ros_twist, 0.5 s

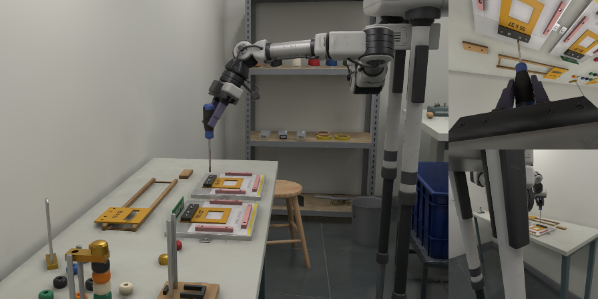R 724 338 200, 45 27 -85, -54 84 -2, 33. Base. Camera 486 1750 425, 13 -97 -21, -99 -14 -1

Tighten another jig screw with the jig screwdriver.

twist: {linear: {x: 0.001, y: -0.023, z: 0.011}, angular: {x: -0.01, y: -0.01, z: 1.37}}
gripper: {position: 0.000}
cmd_vel: {linear: {x: 0.000, y: 0.000}, angular: {z: 0.000}}
